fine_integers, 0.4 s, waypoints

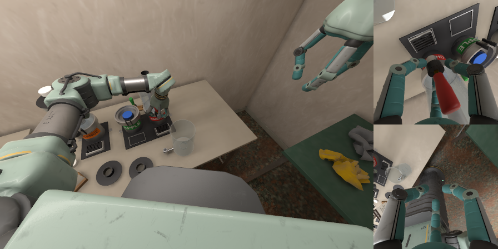R 383 -253 1353, 0 0 -100, -82 -58 0, 32, tips 0 -24 147, 21 12 146, -21 12 146. L 543 213 1003, 11 31 -95, -65 74 16, 42, tips 0 29 146, 25 -15 147, -26 -14 147. Base. Camera 100 6 1527, 58 6 -81, 10 -100 0
38263,-25281,135258,-27895,14396,0,3198,0,-2447,14673,2051,1190,14641,-2058,1192,14632,54322,21331,100342,-9942,27293,3733,4245,0,2913,14648,2516,-1489,14659,-2562,-1425,14685,0,0,0

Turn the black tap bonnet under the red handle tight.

38309,-25263,135239,-27902,14399,-10,3190,0,-2446,14671,2082,1199,14651,-2001,1282,14575,54378,21288,100320,-9864,27311,3723,3189,0,2420,14648,2134,-1179,14660,-2045,-1156,14676,8,-8,11
